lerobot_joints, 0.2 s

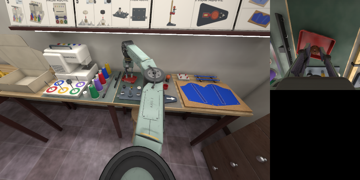R joints 16 99 -89 46 -84 96 -147, 903 92 52, 0 0 -100, -4 -100 0, 28. Torso joints 560. Camera 238 5 513, 72 4 -69, 6 -100 0
{"j1.pos": 15.6, "j2.pos": 98.7, "j3.pos": -89.2, "j4.pos": 46.1, "j5.pos": -84.3, "j6.pos": 96.4, "j7.pos": -146.6, "grip.pos": 23, "t1.pos": 559.6}

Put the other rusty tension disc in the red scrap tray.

{"j1.pos": 16.4, "j2.pos": 97.3, "j3.pos": -89.7, "j4.pos": 48.0, "j5.pos": -84.8, "j6.pos": 94.9, "j7.pos": -145.6, "grip.pos": 0, "t1.pos": 559.6}
